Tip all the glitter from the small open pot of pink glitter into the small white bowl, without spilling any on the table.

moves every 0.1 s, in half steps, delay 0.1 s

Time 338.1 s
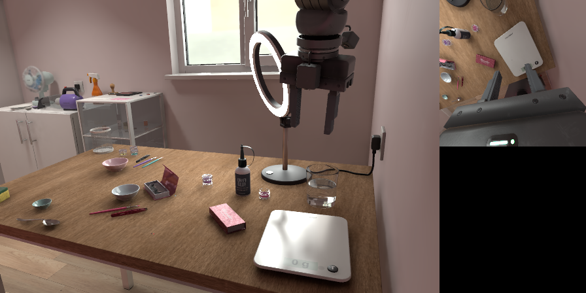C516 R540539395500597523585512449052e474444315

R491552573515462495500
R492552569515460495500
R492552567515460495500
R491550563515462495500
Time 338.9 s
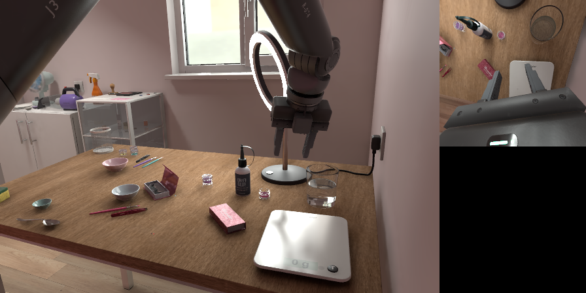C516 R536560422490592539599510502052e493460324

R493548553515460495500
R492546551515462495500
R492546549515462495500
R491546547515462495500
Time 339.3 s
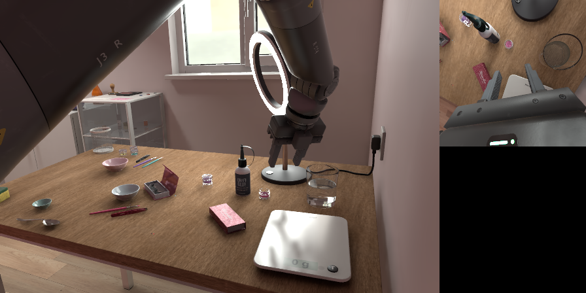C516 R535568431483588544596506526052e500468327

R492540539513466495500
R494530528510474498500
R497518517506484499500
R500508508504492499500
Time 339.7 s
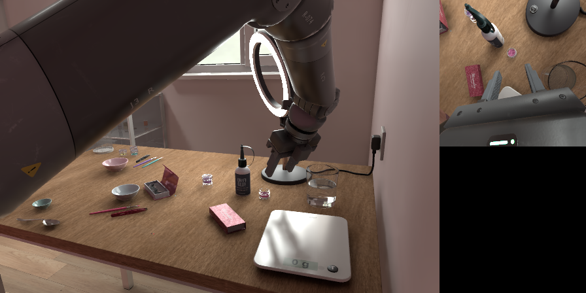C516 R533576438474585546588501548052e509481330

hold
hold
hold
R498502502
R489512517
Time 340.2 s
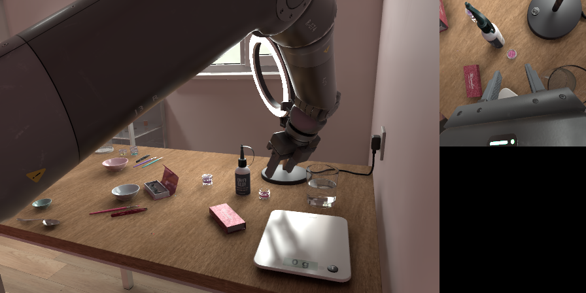C516 R533576439474585547587500549052e509481330

R480528533502500502500
R469548549505500503500
R467564556507500505500
R471566549
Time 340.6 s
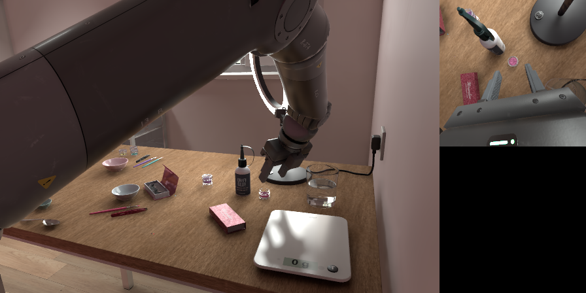C516 R529583446473583548587500549052e509486334

R480558533504500501500
R490540519
R494528511
R497512507500500500500
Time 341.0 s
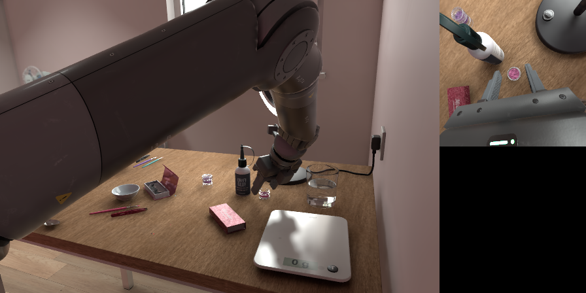C516 R525594452472582550587500549052e511495340

hold
hold
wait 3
R502500498
hold
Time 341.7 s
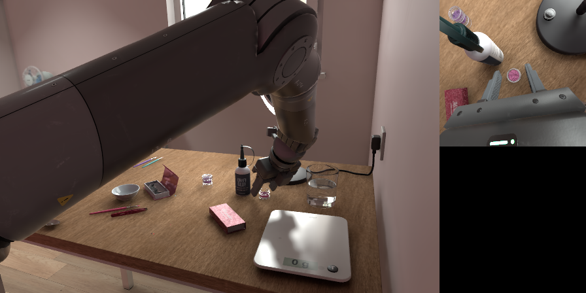C516 R525595453472582550587500549052e511497341

hold
hold
R500504500500500500475
R500508500
hold
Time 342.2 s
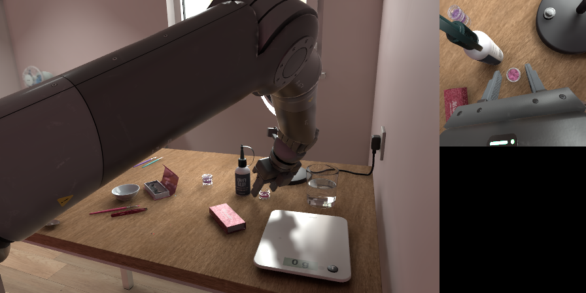C516 R525595453472582550587500549052e511497341

hold
hold
hold
hold
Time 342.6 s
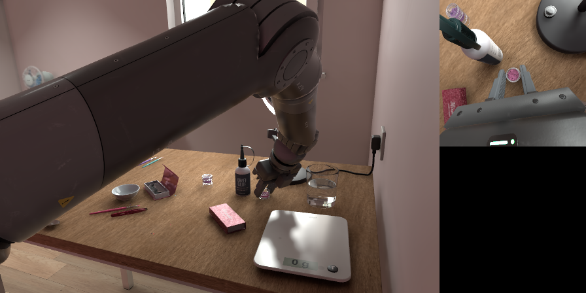C516 R525596453472582550587500549030e511497341

hold
hold
R502500500500500500497
hold
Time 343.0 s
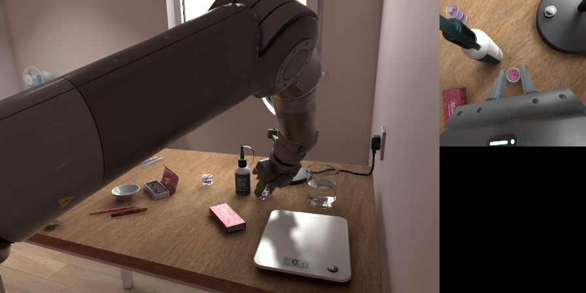C516 R525596453472582550587500549030e511497341

hold
hold
hold
hold
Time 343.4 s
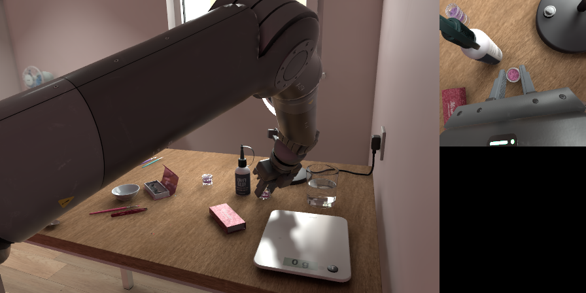C516 R525596453472582550587500549030e511497341

R494490493
R488478484500498500500
R475462468500492500500
R460454453498482498500
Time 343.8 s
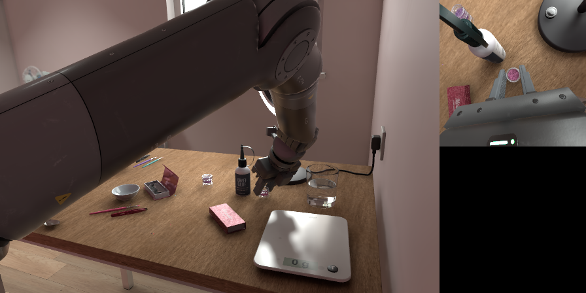C516 R523592450471582549586500551030e511493338

R438448446495472497500
R421452447493464495500
R405460457491462494500
R397466466490460490500
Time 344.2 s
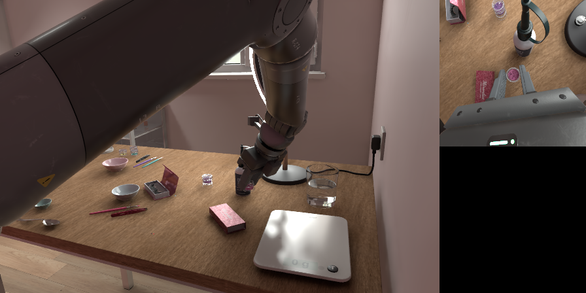C516 R509583439464585539573500568030e507481333

R388472483489460488500
R387476495489462488500
R383482508489466486500
R385488516489466486500
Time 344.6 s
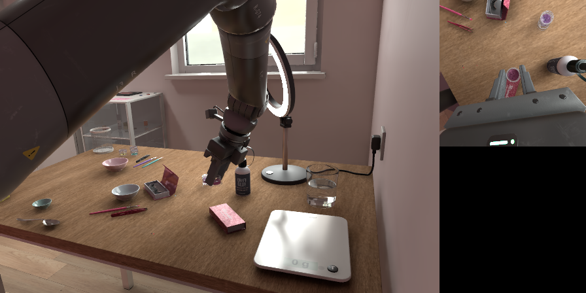C516 R486578438464590523553500585030e497473338

R386492524490468484500
R390496531490468482500
R391498537492468479500
R394504543494466479500
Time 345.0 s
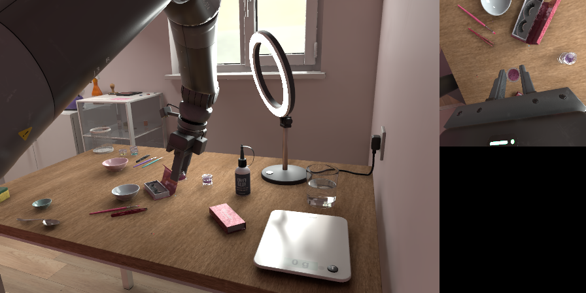C516 R464577443472595510533500594030e483471350

R401508543494468479500
R409508544495468477500
R421510543497468476500
R431514539499468474500
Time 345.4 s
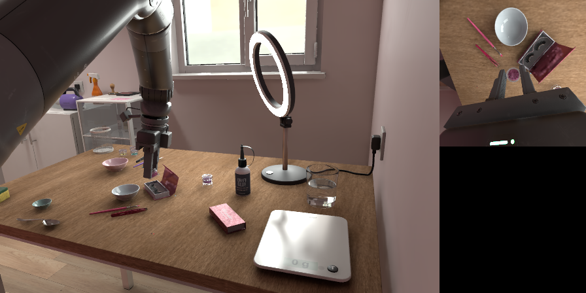C516 R446579452486599501511500599030e468474363

R444518534501468473500
R453518528501468473500
R470520521502470473500
R477520515504472473500
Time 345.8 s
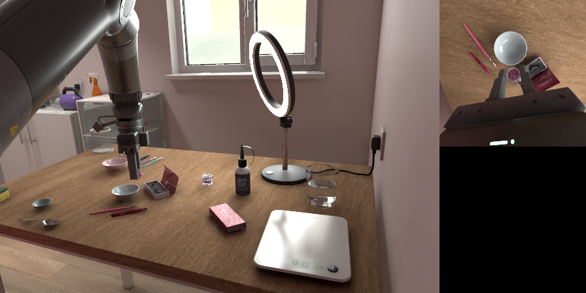C516 R436583458504600500489500599030e455478370

R489516506505476476500
R495512503505480483500
R502506500502488489500
hold
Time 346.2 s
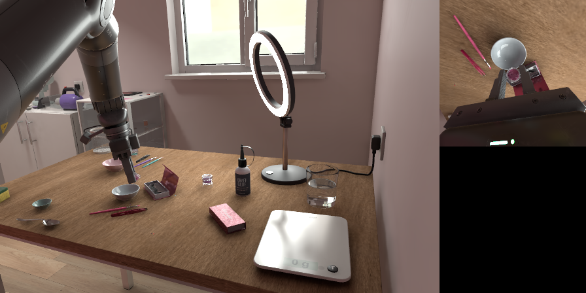C516 R435586459516599504475500597030e448478372

R500500500
hold
hold
hold
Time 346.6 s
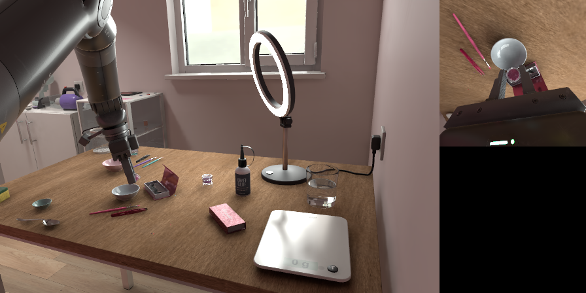C516 R435586459517598504475500597030e448478372

hold
R500500500504500489500
R502502500506500478500
R500504500508498470500
R504506501511500463500
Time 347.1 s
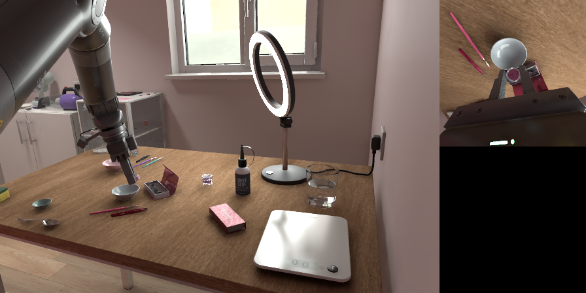C516 R435586459526596506475500597030e442477372

R500506500512500459500
R500506500512500459500
R500506500510500459500
R500506500510500459500
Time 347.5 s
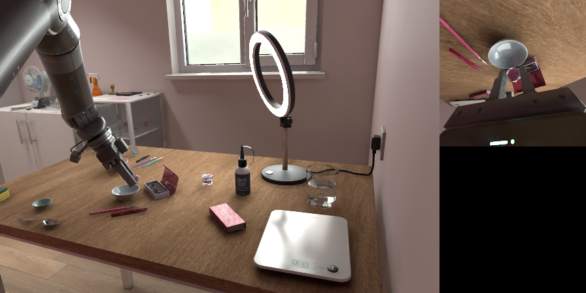C516 R435587459550585514474500597030e427478373

R500504498510500461500
R500502498511500463500
R498500498511500463500
R498496500509500463500
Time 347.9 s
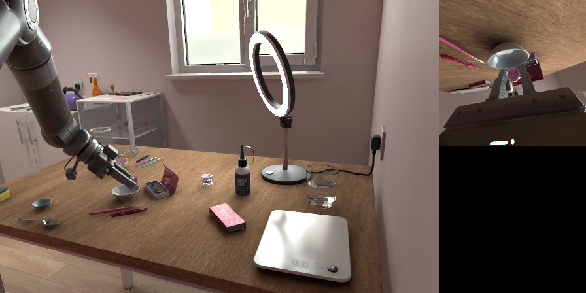C516 R435588459569570518474500597030e417481375

R498494500509500465500
R498490500509500465500
R498486498509500465500
R498480498509500463500
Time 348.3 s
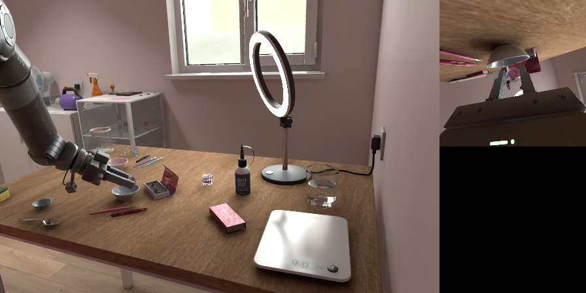C516 R435587459585548523474500597030e404489376

R500480498511500463500
R496478499511500465500
R498478498509500465500
R496478501509500465500
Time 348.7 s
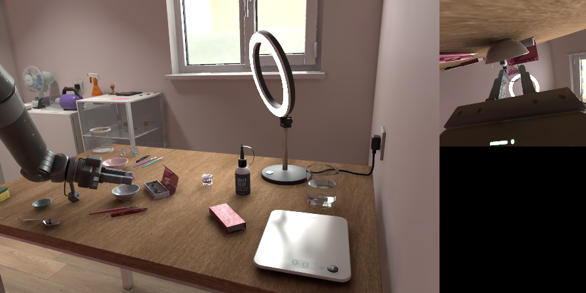C516 R435583459593527525474500597030e397495376

R498484498508502470500
R496490499507500476500
R500494498503500485500
hold
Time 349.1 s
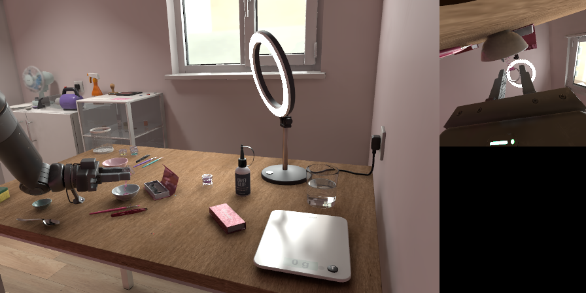C516 R434580459597506525475500597030e391502377

hold
hold
hold
hold
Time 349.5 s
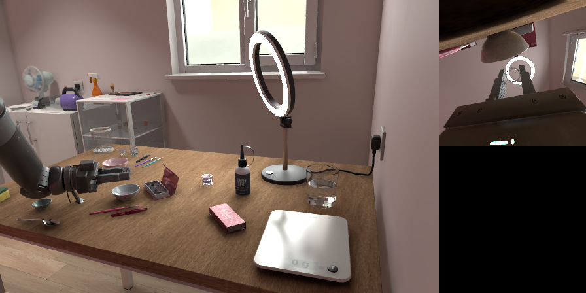C516 R434580459597503526474500597030e390503377

hold
R500498500500502510500
R502494500498506521500
R504488497498508531500
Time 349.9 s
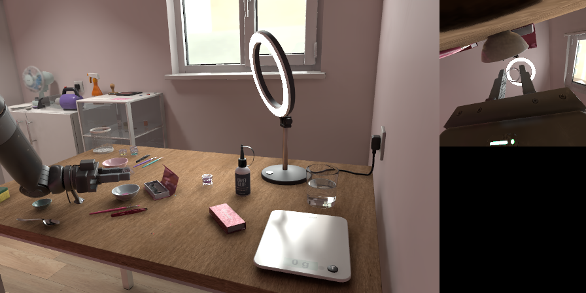C516 R434579459597510524476499597030e392501377

R507490494498510537500
R512488491498512541500
R518488488500512541500
R523488485500512541500
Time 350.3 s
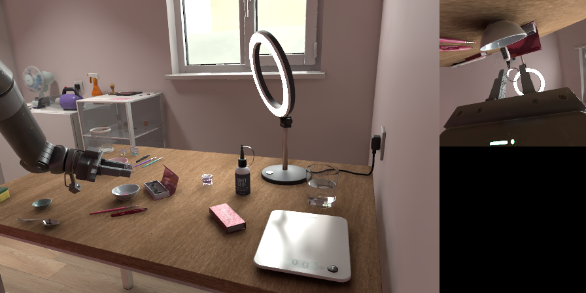C516 R436577457592535517484495599030e401489375

R531488481502512540500
R538490478502514540500
R542492475504514540500
R550494473504514540500
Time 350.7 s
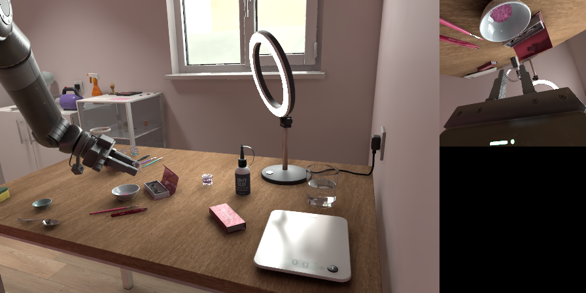C516 R443576453580559510495490599030e414477371

R555494472506514540500
R561494469506516538500
R565496468508516537500
R567498470508516537500
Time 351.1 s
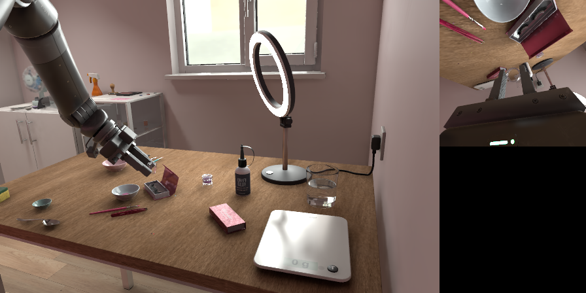C516 R455575447563577506509486599030e428467365

R572498471510516539500
R575500470510518537500
R579502469510518537500
R580506473512518536500
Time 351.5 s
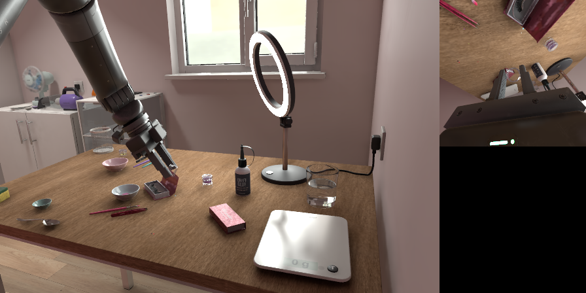C516 R467575442545589505523483596030e441461359

R581504475512518536500
R581506477514518536500
R582508481513520534500
R583510485513520534500
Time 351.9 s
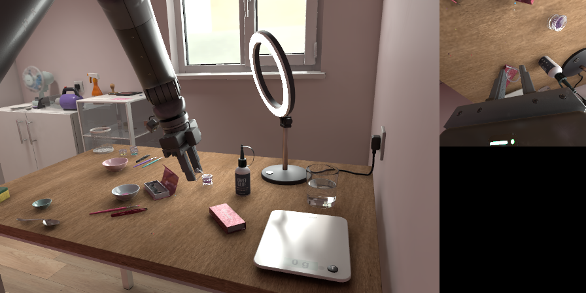C516 R485576436520597510541482589030e462459350

R580512489513520534500
R578514492515520534500
R573516497517522533500
R572518503517522531500
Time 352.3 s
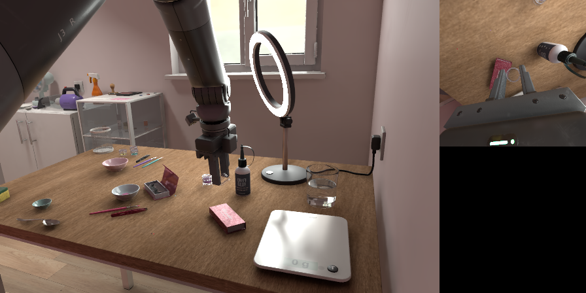C516 R501579435500598518557485581030e481464343

R570518510517522531500
R563520517517522531500
R559522520517524531500
R553524528518524529500
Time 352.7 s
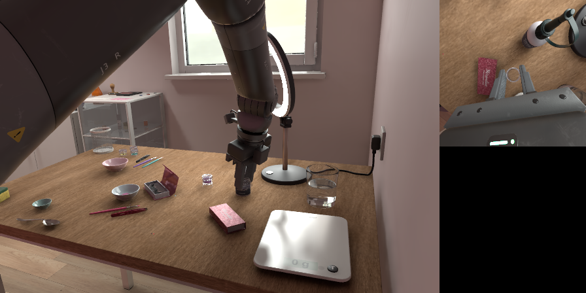C516 R514583438483594531572491569030e498474338

R550526534518526529500
R542532542518526527500
R537536548517526525500
R525540550512520518500
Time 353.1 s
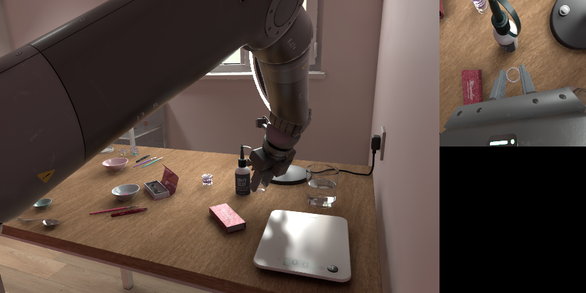C516 R522589446473585545584498554030e509488337

R520540545508514509500
R507532533
R506520517
R501508506500500500500
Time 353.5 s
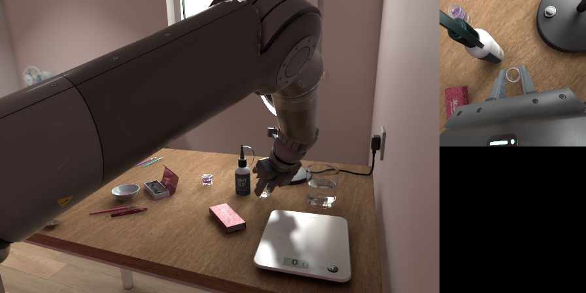C516 R525596452472582550587500549030e511497341

hold
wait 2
R500500500500500500522
hold
hold
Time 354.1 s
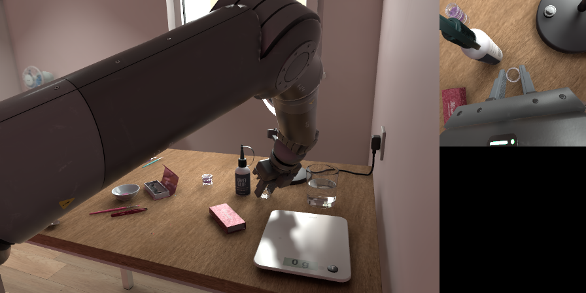C516 R525596453472582550587500549030e512498341

hold
hold
hold
hold
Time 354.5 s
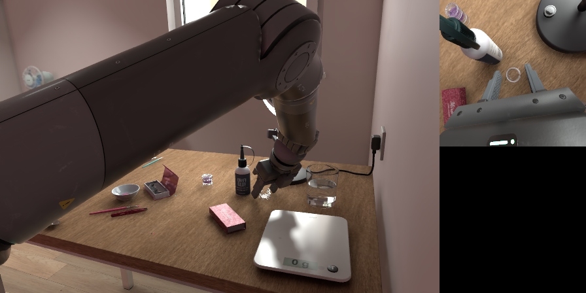C516 R525596453472582550587500549052e512498341

hold
R502482498
R503462493
R506432489
R507414486
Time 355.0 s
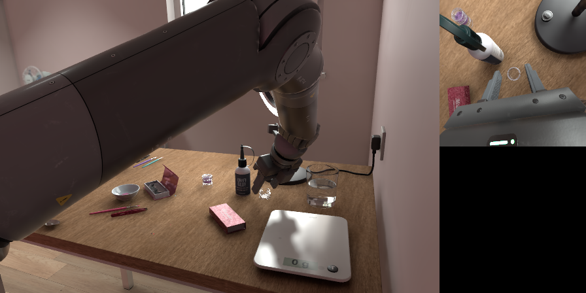C516 R526589451472582550587500549052e511493339

R509396486
R509398484e479440478
R506414489
R503438493
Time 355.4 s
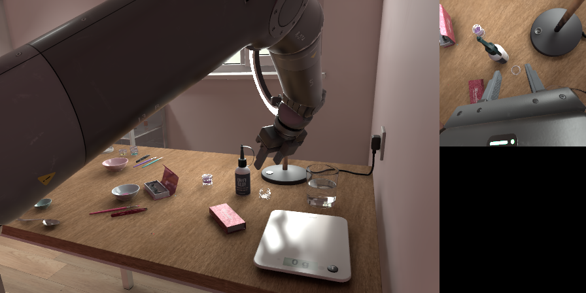C516 R527570449472582550587500549052e507482334

R502468498
hold
hold
hold
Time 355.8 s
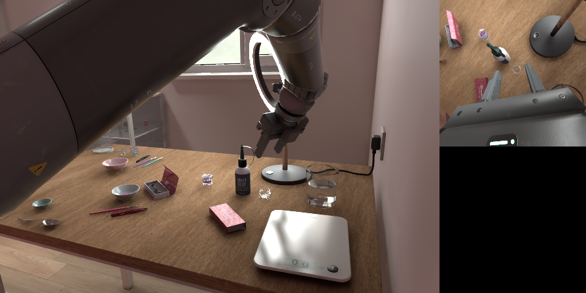C516 R528566448472582550587500549052e506480333

hold
hold
hold
hold
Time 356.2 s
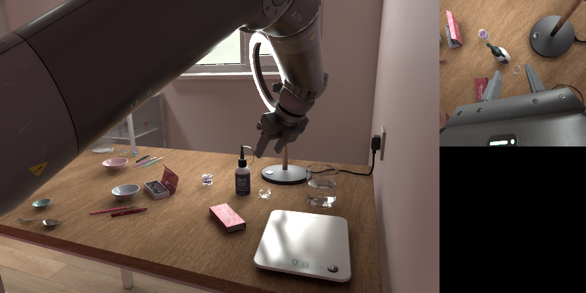C516 R528566448472582550587500549052e506480333

hold
hold
hold
hold
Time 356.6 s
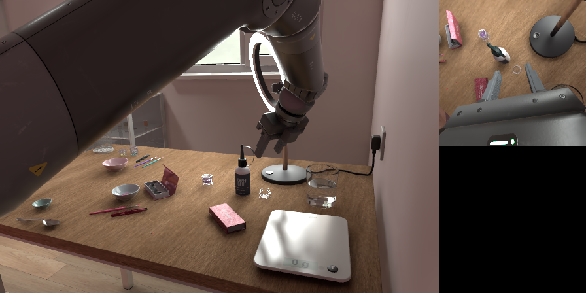C516 R528566448472582550587500549052e506480333

done
